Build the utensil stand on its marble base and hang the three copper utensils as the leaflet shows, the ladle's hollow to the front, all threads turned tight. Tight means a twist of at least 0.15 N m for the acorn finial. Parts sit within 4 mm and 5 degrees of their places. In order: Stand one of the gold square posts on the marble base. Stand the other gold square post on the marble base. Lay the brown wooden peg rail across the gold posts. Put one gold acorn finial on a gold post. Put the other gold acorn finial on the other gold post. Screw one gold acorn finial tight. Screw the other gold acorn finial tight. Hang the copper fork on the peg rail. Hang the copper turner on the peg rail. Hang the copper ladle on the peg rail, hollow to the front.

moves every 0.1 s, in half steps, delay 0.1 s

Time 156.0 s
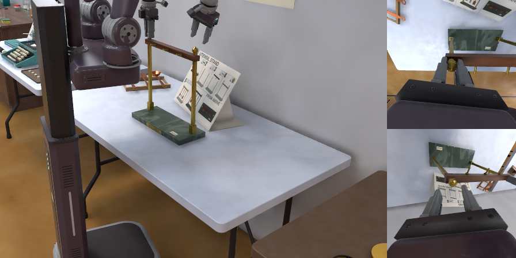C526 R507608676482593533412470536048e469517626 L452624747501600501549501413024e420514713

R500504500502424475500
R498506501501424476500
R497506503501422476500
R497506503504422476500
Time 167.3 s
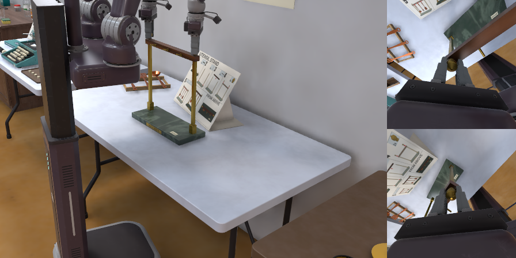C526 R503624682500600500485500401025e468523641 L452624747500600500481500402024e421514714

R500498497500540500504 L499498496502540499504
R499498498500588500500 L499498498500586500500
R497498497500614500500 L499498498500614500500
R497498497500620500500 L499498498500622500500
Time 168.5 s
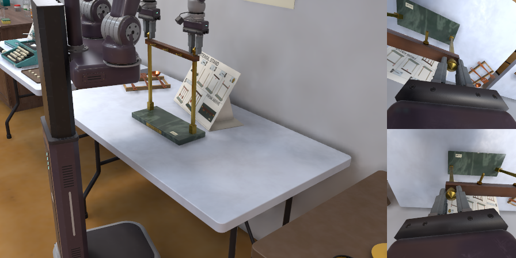C526 R503624682501600500436500577025e468523641 L452624747500600501440499580024e420514713

R499498496500622500500 L497498497498622501500
R499500496500624500500 L499498498498622501500
R497500497500624500500 L499498498500622500500
R497500497500622500500 L499498496499622498500
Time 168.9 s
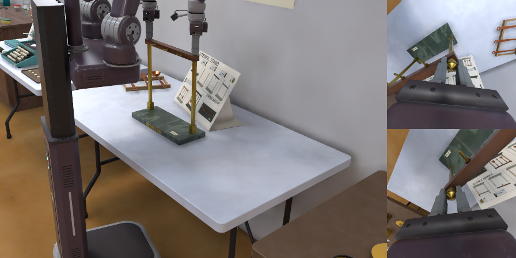C526 R503624682500600501510499600025e468523640 L452624747500600501513499599024e421515713

R497498497498620501500 L499498496499622498500
R497498497498622501500 L497498497500622500500
R499500498500622500500 L499498498500622500500
R499500498500620500500 L499498498500620500500
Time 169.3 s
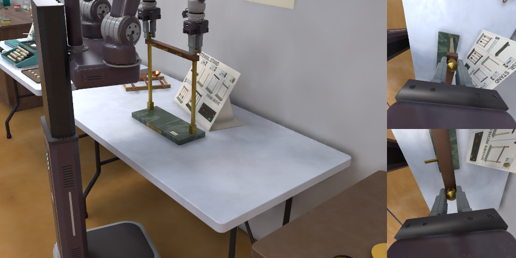C526 R503624682500600501589499546025e468523641 L452624747500600501590499543024e420515713

R497500497500608500500 L497498497500608500500
R497500497500590500500 L497498497500590500500
R497500497500556500500 L497498497500556500500
L499498498500522500500
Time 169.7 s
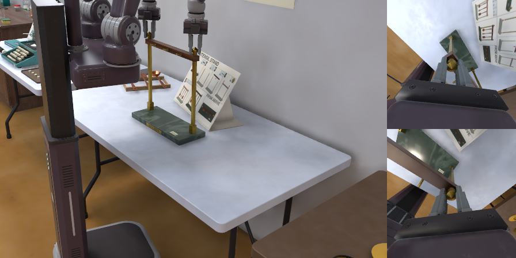C526 R503624682501600501599499484025e468523640 L452624747501600501598500480024e420515713

R499500498498504501500
hold
hold
R497500497500500500513 L497498497500500500513
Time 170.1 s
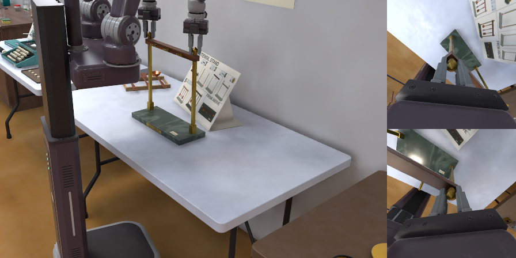C526 R503624682500600500598500482025e468524641 L452624747501600501598500478024e420515713

hold
hold
hold
R499496498500496500500 L499498498500496500500
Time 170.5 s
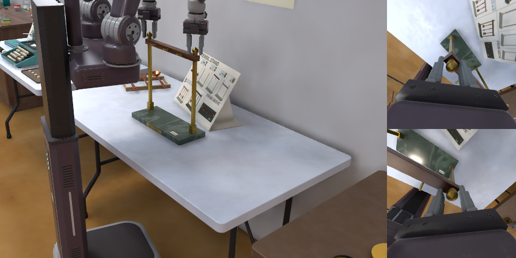C526 R503625682500600500598500482038e468524641 L452624747500600501598500478037e420515713

R499498498500460500500 L499498498500460500500
R497498497500412500500 L497498497500414500500
R499498496501386502500 L497498497501386502500
R499498496501378502500 L497498497501378502500
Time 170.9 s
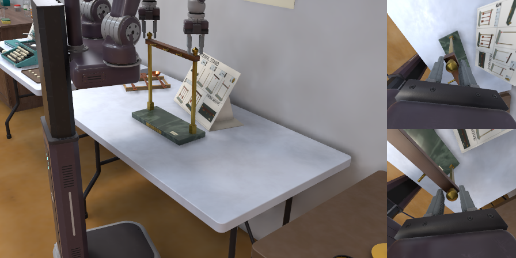C526 R503624682500600500594500534038e468524641 L452624747500600501595500530037e420515713

R499498498502378499500 L500498497500380500500
R499498498502376499500 L500498497500378500500
R497498497500380500500 L497498497500378500500
R497498497500378500500 L497498497500378500500
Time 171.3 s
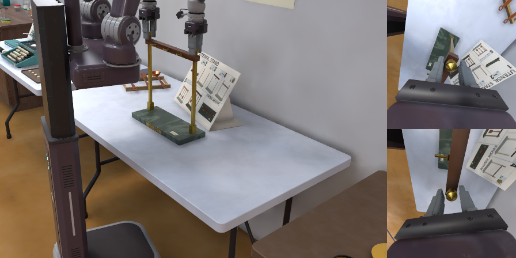C526 R503624682501600501543499590038e468523641 L452624747500600501547499588037e420515713

R499498498500380500500 L497498497500380500500
R500498497500378500500 L499498496501378502500
R500500497500378500500 L500498497501378502500
R499500496500378500500 L499498498500378500500
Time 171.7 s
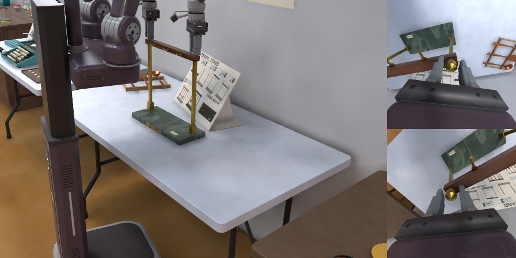C526 R503624682501600501448500585038e468524641 L452624747500600501452499587037e420515713

R497498497500378500500 L497498497500376500500
R499496498500378500500 L497498497500378500500
R499498498500378500500 L497498497500378500500
R499500498500378500500 L497498497500378500500
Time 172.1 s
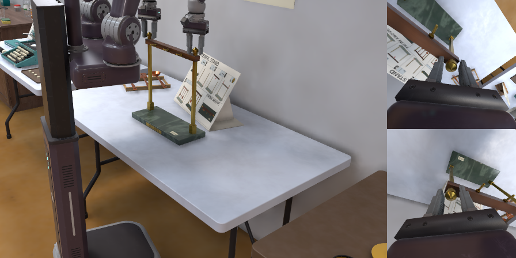C526 R503624682500600501403500524038e468524640 L452624747500600501404500528037e420515713

R499498498500378500500 L500498497502378499500
R497498497500378500500 L500498497502378499500
R499498496500378500500 L497498497500380500500
R497498497500378500500 L497498497500378500500
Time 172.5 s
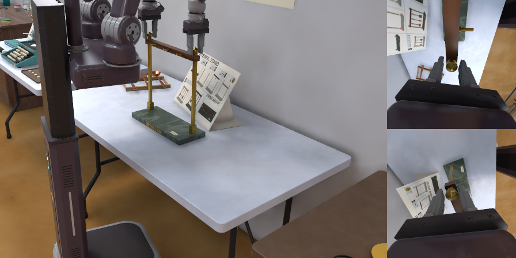C526 R503624682500600500420500440038e468524641 L452624747500600501418501443037e420515713

R499498498502392499500 L497498497500392500500
R499498498502412499483 L497500497500412500483
R500498497500444500500 L497500497500444500500
R500498497500478500500 L499498498500476500500
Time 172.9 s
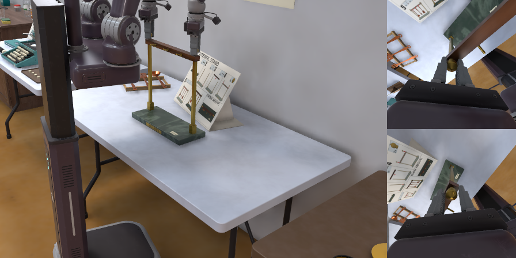C526 R503624682500600500483500401025e468524641 L452624747501600500479501402024e420515713

R497498497500496500493 L499498498501496502493
R497498497500504500500 L499498498501504502500
R497498497500540500500 L499498496502540499504
R497498497500586500500 L497498497502588499500
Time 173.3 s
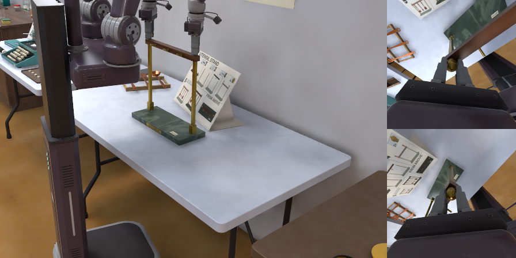C526 R503624682500600500474501403025e468524641 L452624747500600501471501404024e420515713

R497498497500614500500 L499498498500614500500
R499498498500622500500 L499498498500622500500
R499498498500622500500 L499498498500622500500e503498503
R499498498500622500500 L497498497499622498500
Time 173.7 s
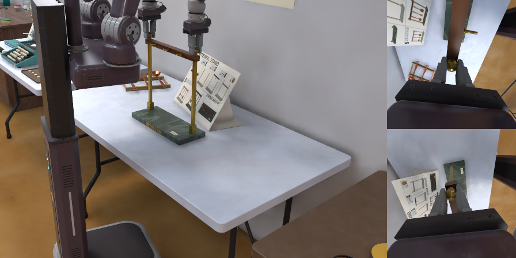C526 R503624682501600501410501457025e468524641 L452624747500600501408500460024e420515713

R499498496500622500500 L497498497499620498500
R499498496500620500500 L499498496500620500500
R497498497500620500500 L500498497500622500500
R497500497500622500500 L499498498500622500500
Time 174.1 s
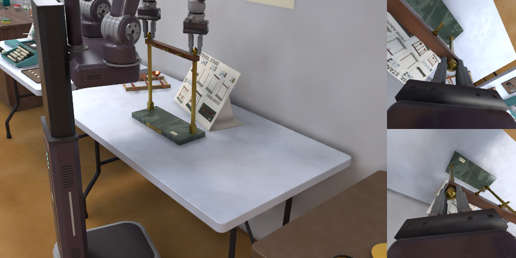C526 R503624682501600501409500542025e468523641 L452624747500600501411500546024e421515713

R499498498500622500500 L497498497499622498500
R499498498500624500500 L497498497499624498500
R497498497500622500500 L499498496500622500500
R499498496500622500500 L500498497500622500500
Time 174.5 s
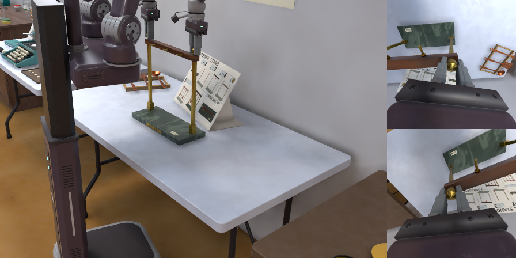C526 R503624682501600500476500597025e468523641 L452624747500600501480499598024e420515713

R499500496500622500500 L500498497500622500500
R497500497500624500500 L497498497500622500500
R497498497500622500500 L497498497500622500500
R497498497500622500500 L497498497498622501500
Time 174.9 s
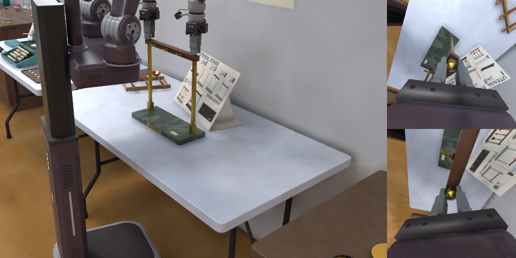C526 R503624682501600500560499580025e468523641 L452624747500600501563499578024e420515713

R499498498500622500500 L499498498498624501500
R499498498500622500500 L499498498498622501500
R497498497500608500500 L497498497500606500500
R497500497500588500500 L497498497500588500500
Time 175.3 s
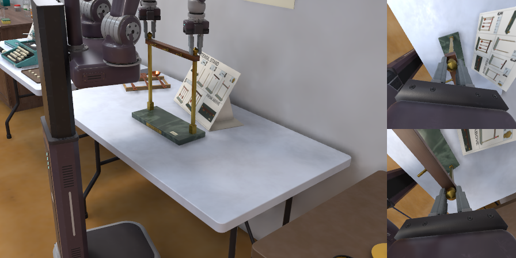C526 R503625682501600500600499507025e468524641 L452624747500600501600500503024e420515713

R497498497500556500500 L497498497500556500500
L499498498500522500500
hold
hold
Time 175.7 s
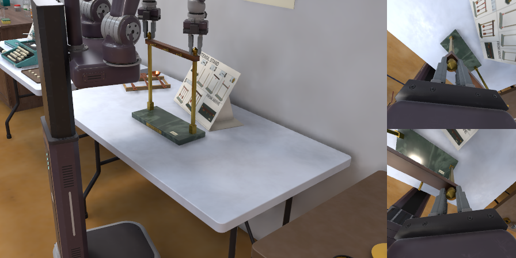C526 R503625682501600500598499482025e468524641 L452624747500600501598500479024e420515713

L497498497500500500500
hold
hold
R499500496
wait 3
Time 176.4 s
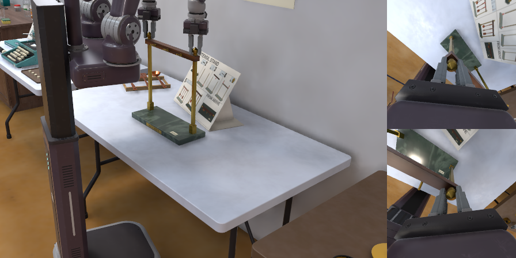C526 R503625682501600500598499482025e468524641 L452624747500600501598500478024e420515713

R497500497500500500513 L499498498500500500513
hold
R499498498
hold
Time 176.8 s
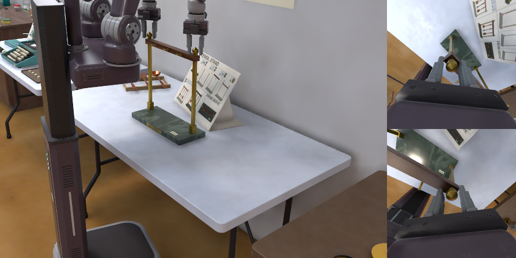C526 R503625682501600500598499482038e468524641 L452624747500600501598500478037e420515713

R499498498500482500500 L497498497500482500500
R497498497500438500500 L497498497500436500500
R497498497500398500500 L499498496500398500500
R499498496501380502500 L500498497500382500500
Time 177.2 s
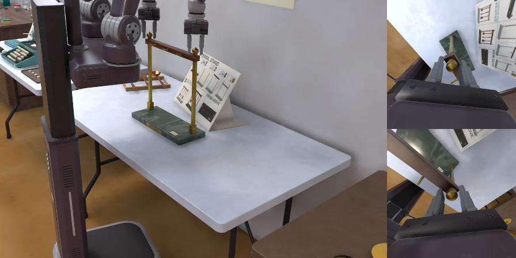C526 R503625682501600500597499523038e468524641 L452624747500600501598499519037e420515713

R500498497501378502500 L499498498500378500500
R500498497500378500500 L499498498500378500500
R499498498500378500500 L497498497500378500500
R497498497500378500500 L497498497501378502500
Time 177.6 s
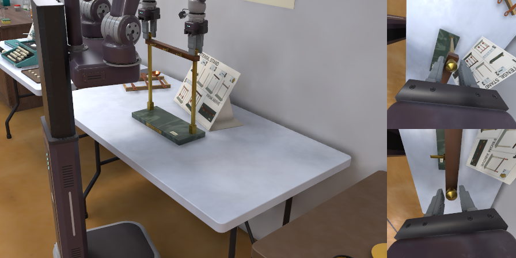C526 R504625682500600500543500590038e468524641 L452624747501600501547499588037e420515713

R497498497500380500500 L497498497501378502500
R497500497500378500500 L500498497500378500500
R499500498501378502500 L500498497500380500500
R499498498501378502500 L499498498500378500500
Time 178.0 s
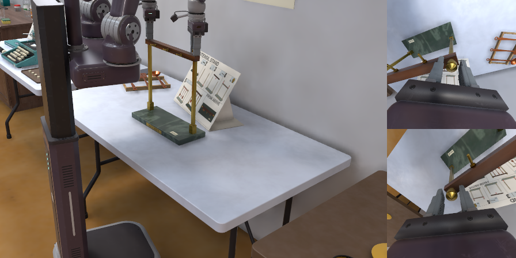C526 R503625682500600500457500590038e468524641 L452624747500600501461499592037e421515713

R499498498500378500500 L497498497500378500500
R497498497500378500500 L497498497500378500500
R497498497500380500500 L497498497500378500500
R499498496502378499500 L499498498500378500500
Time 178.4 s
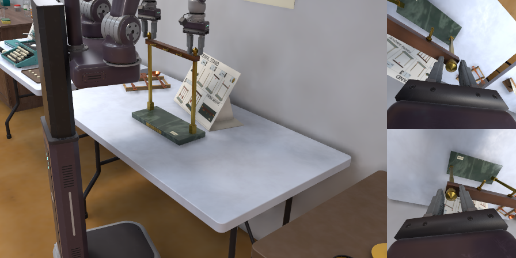C526 R503625682500600500403500524038e468524641 L452624747500600501404500527037e420515713

R499498496502378499500 L499498498500380500500
R497498497500378500500 L499498496500378500500
R499498498500378500500 L499498496501376502500
R499500498500378500500 L497498497501378502500
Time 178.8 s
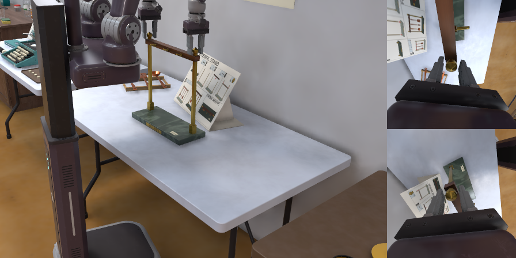C526 R503625682500600500420500440038e468524641 L452624747500600500418500442037e421515713

R499500498500384500500 L499498498502386499500
R497498497500402500500 L499498498502402499500
R497496497502428499483 L497498497500428500483
R499498496502462499500 L497498497500462500500
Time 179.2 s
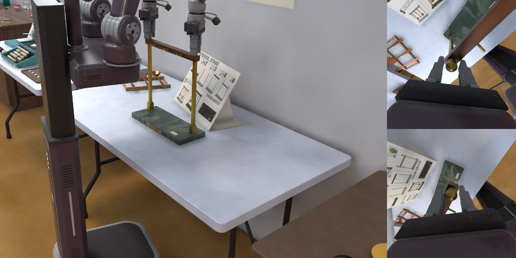C526 R503625682500600500480500402026e468524641 L452624747500600500476500403028e420515713

hold
R499498498500500500493 L500498497500498500493
R499500498500518500500 L500498497500518500500
R499500498500564500500 L499498498500564500500
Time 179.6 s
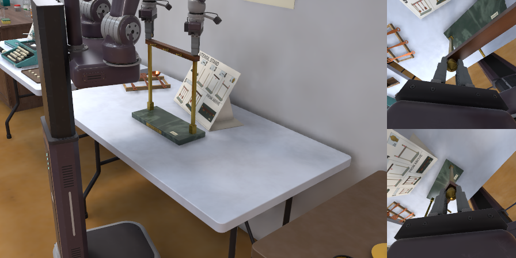C526 R503625682500600500480500402025e468524641 L452624747500600500477500403024e421515713

R497500497500604500500 L497498497502604499500
R497500497500620500500 L497498497502618499500
R499500496500620500500 L499498498500622500500
R500500497500622500500 L499498498500622500500
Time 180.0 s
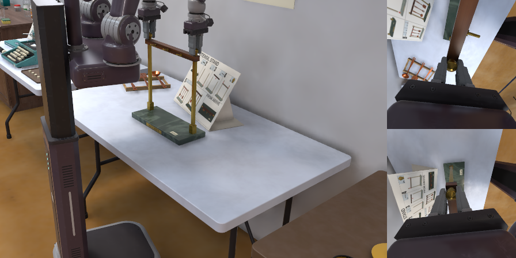C526 R503625682500600501416501446025e468524641 L452624747500600501414500450024e420515713

R499500498500624500500 L499498498499622498500
R499500498500622500500 L499498496499622498500
R497500497500622500500 L499498496500622500500
R497500497500622500500 L499498496500622500500
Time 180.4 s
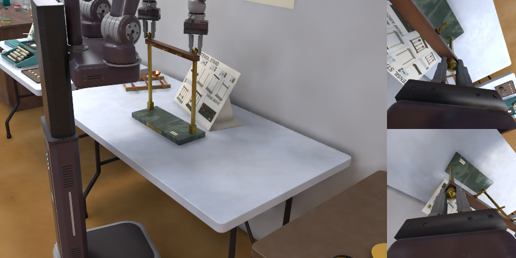C526 R503625682500600501405500533025e468524641 L452624747500600501407500536024e420515713

R499500496500620500500 L499498498499622498500
R499500496500622500500 L499498498499622498500
R499500498500624500500e500502500 L497498497499624498500e504496505
R499500498497622500500 L499498496499624498500
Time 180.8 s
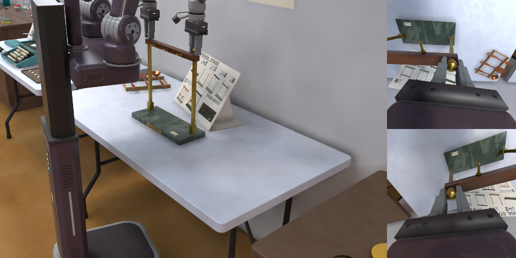C526 R503625682500600501455499590025e468524640 L452624747500600501459499591024e420515713

R497500497498620501500 L499498496500622500500
R499500496500622500500 L499500496500622500500
R499500496500624500500 L497500497500622500500
R497500497499622498500 L497498497500622500500
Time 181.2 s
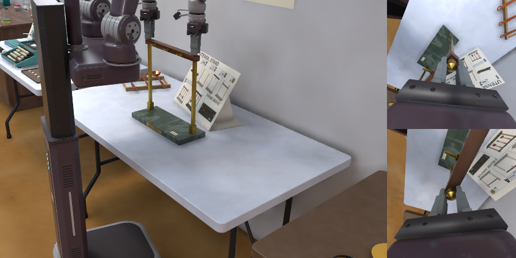C526 R504625682500600501541499591025e468524640 L452625747500600501545499589024e421514714

R497498497499622498500 L497498497498622501500
R497498497500620500500 L499498498498620501500
R499500498500616500500 L497498497500616500500
R497500497500600500500 L497500497500600500500
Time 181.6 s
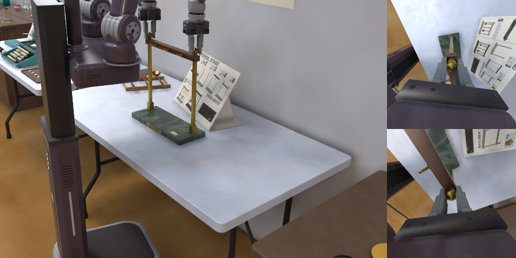C526 R504625682500600500599499517025e468524641 L452625747500600501599500513024e421514714

R497500497500576500500 L497500497500576500500
R499500498500540500504 L499500498500540500500
L499500498500514500504
hold
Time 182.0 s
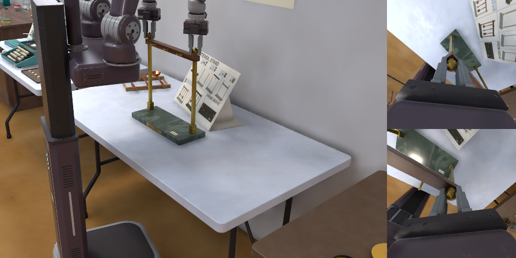C526 R503625682500600500598500483025e468524641 L452625747500600501598500479024e421514714

hold
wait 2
R499498498500520500500
R499498498500538500500
R499498498500544500500
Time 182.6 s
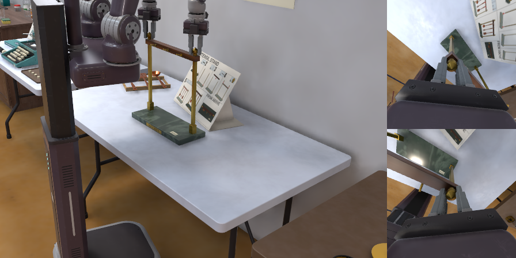C526 R503625682500600500595500470025e468524641 L452625747500600501598500478024e421514714

R499500498500540500500
R499500498500524500500
hold
hold
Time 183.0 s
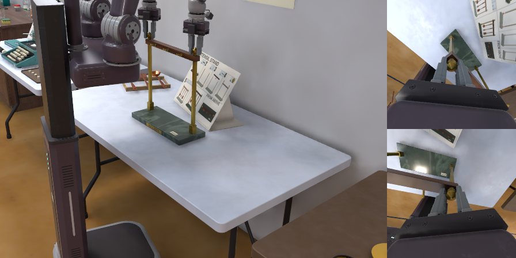C526 R503625682500600500589500454025e468524641 L452625747500600501598500478024e421514714

R499498498502502499524 L499500498500500500524
hold
L499498498
hold
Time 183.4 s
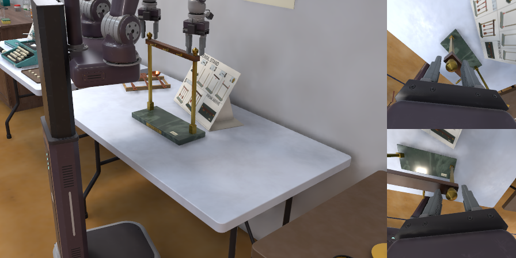C526 R503625682500600501588500453049e468524640 L452625747500600501598500478048e421515714

R499494496 L497492497
R499476496 L497472497
R501452494 L497454500
R512436483502500496500 L490452519504494505500
R529436466502500490500 L483468545508486509500
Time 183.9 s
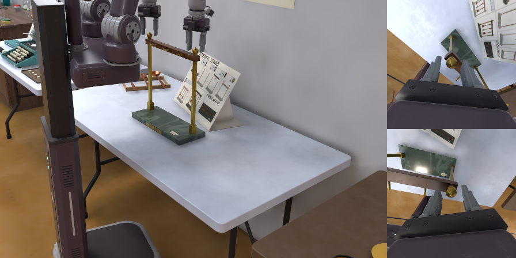C526 R504620682501600501588500453049e467522638 L452620747500600501598500478048e418513711

R554458443507500484500 L475506570513478515500
R571484423509500477500 L469544588515474519500
R578496412511506473500 L464566592518472522500
R577494408512512467500 L461572591519472520500
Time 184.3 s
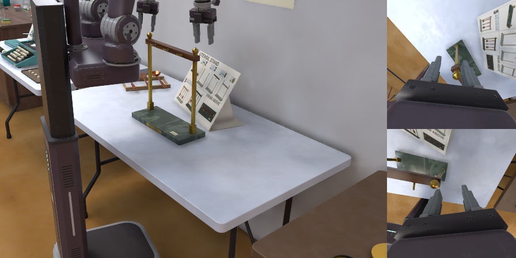C526 R516611669514599507587491452049e464516626 L445622763488599508599512495048e423518722

R572490402513518466500 L457576587522472521500
R565486400515520464500 L456576582525472518488
R564480395515522462500 L454580577527474517500
R563476397514524460500 L455584571526476515500
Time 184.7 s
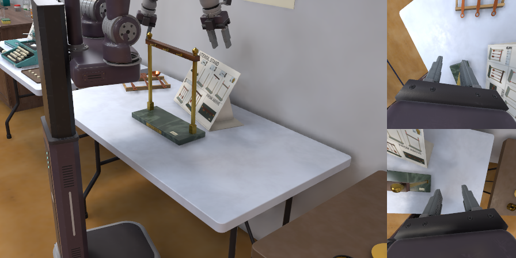C526 R530609652535593514579480442049e461514618 L438636779473595516596524515036e429527734

R559474399511526460500 L452586568529478513500
R553474407509526461500 L451584563530480511500
R534476428507518471500 L461566547525484508500
R516480453503510482500 L470546533518490503500
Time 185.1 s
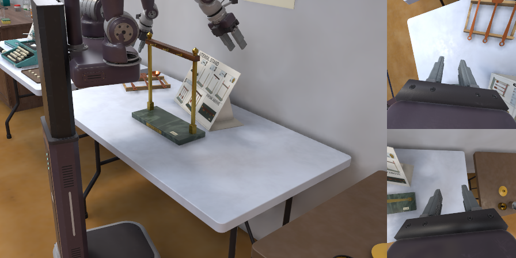C526 R543604631563576514558466426049e456515610 L427655795459587528588529538036e432548748

R508482465503508487500e484506493 L476534525515494503500
R508484465501510489500e491500495 L477534522515494503500
R508484465500510487500 L475538523515492503500
R505482465500510487500 L462554536521490501500
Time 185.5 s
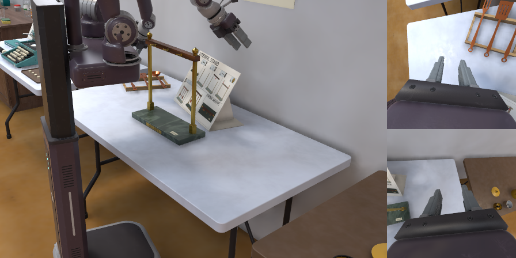C526 R546601625570570512550463422049e453515609 L421663801455583534585527546036e432557751

R499480467501508486500 L447572549528488500500
R495484478501506489500 L438582554533486499500
L440578550534488498500
R499498496 L448566543533492496500
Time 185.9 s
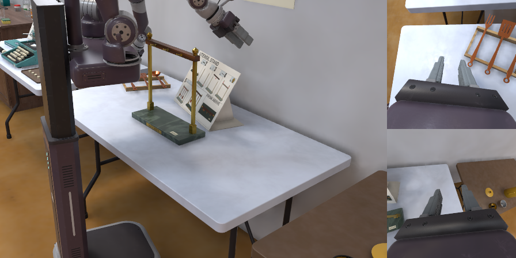C526 R546597620577564509543460419049e450515608 L410678812451575544579517558036e426576756

L454556535527494496500
L462544526522496495500
L471532519517496496500
L484518508512498498500
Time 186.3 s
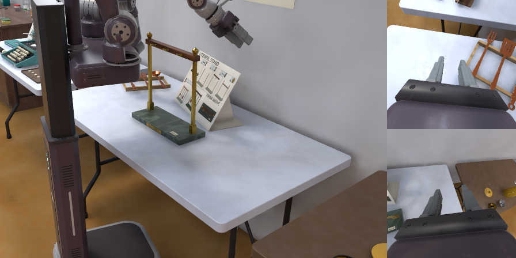C526 R546598620577564509543460419049e450515608 L401689819450567555577505564036e421590757

hold
L500500497502502499500
L500498497
hold
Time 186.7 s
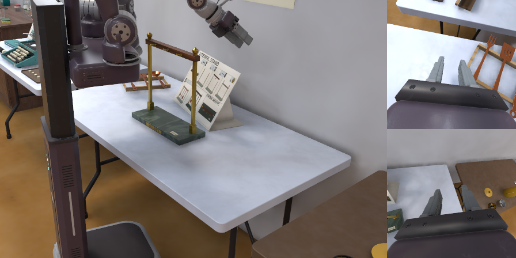C526 R546598620577564509543460419049e450515608 L400691820450566557576502564036e420591757

hold
hold
B498502498
B493508491
B486516481
